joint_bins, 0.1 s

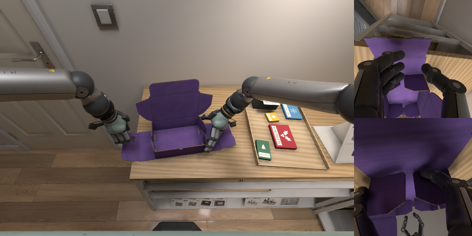R joints 80 34 -113 74 -44 32 -53, 542 -117 832, -19 56 -81, -98 -20 9, 126, tips 0 -89 136, 23 22 148, 0 85 139, -23 91 136. L joints 98 46 -123 108 -51 -6 -24, 516 211 885, 15 -15 -98, 98 14 13, 30, tips 0 24 145, 23 -23 146, 0 -23 147, -23 -23 146. Torso joints 786. Base. Head 0 53. Camera 126 0 1505, 61 0 -80, 0 -100 0

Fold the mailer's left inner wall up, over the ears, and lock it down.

128 128 128 128 128 128 128 255 128 128 128 128 128 128 128 128 128 128 128 128 127 133 126 122 126 134 119 60 128 128 128 128 128 128 128 128 128 128 128 128 128 128 128 128 128 128
